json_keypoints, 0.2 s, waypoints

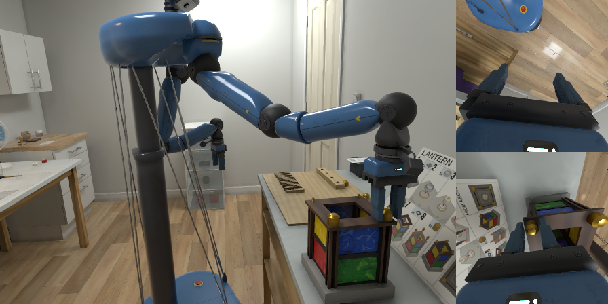R 290 -825 205, 0 0 -100, -97 23 0, 33. L 271 244 41, 0 0 -100, 0 100 0, 94. Base. Camera -248 -1283 512, 34 91 -24, 93 -36 -5
{"right": {"points": [290.2, -825.7, 324.9, 315.4, -831.5, 204.8, 263.9, -819.3, 205.0]}, "left": {"points": [270.8, 244.1, 160.7, 271.1, 301.0, 40.7, 270.6, 187.0, 40.8]}, "base": [0.0, 0.0, 0.000]}

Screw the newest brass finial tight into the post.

{"right": {"points": [290.3, -825.7, 325.6, 299.8, -825.2, 205.5, 279.8, -825.9, 205.6]}, "left": {"points": [270.8, 244.2, 160.7, 271.2, 301.1, 40.6, 270.7, 187.1, 40.7]}, "base": [0.1, 0.0, 0.000]}
